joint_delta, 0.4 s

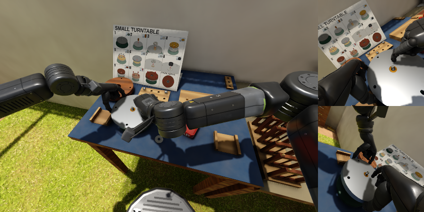R joints 101 16 -96 122 33 -69 82, 434 112 82, 26 19 -95, 75 58 32, 51, tips 10 1 123, 15 89 124, 6 44 74, -10 40 66, -21 39 60. L joints 100 71 -90 118 81 -53 35, 484 231 71, -7 -20 -98, -94 33 0, 49, tips 5 -6 123, 11 -96 124, 7 -43 66, -10 -41 58, -21 -40 53. Torso joints 184. Base. Head 6 40. Camera 157 11 463, 65 7 -76, 10 -100 -1

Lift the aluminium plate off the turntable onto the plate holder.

R507498514494502499500483t504523496m500500500r500500500l500500500 L509494509506519490498485t511494501i504512502m500499499r499499499l500500500 B500500500
